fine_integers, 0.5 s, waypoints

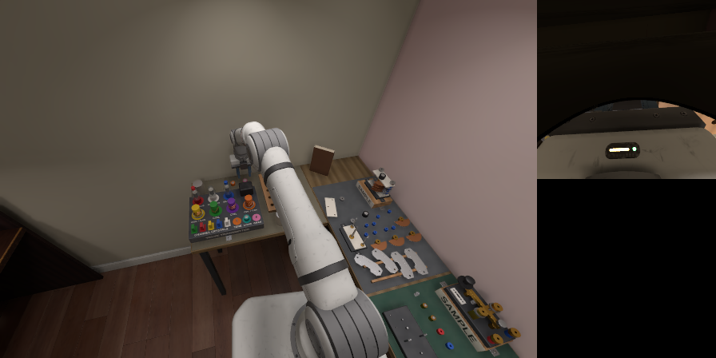R 749 178 775, 0 0 -100, 13 -99 0, 42. Base. Camera 4 141 1528, 68 -8 -73, -11 -99 0
74912,17837,77495,-31348,-1981,72,4163,0,0,0

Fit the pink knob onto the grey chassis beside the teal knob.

75093,17834,74821,-31339,-1983,-50,4163,24,0,0
